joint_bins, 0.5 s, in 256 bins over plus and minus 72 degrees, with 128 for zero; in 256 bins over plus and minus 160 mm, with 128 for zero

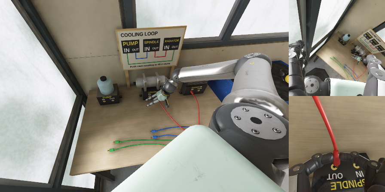R joints 77 78 -108 105 -43 -19 39, 488 -455 896, 33 -2 -94, 31 95 9, 9, tips 0 -15 128, 23 104 128, 0 11 130, -23 96 135. L joints 56 144 38 115 -73 72 -100, 187 227 1621, 77 -18 -62, 8 -92 37, 126, tips 0 76 145, 23 -74 147, 0 -74 147, -23 -74 147. Torso joints 844. Base. Head -36 49. Camera 116 -47 1568, 53 -39 -75, -59 -81 0

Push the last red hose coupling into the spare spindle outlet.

126 125 128 124 131 129 127 0 128 128 128 128 128 128 128 128 128 128 128 128 128 128 128 128 128 128 128 255 128 128 128 128 128 128 128 128 128 128 128 128 128 128 128 128 128 128
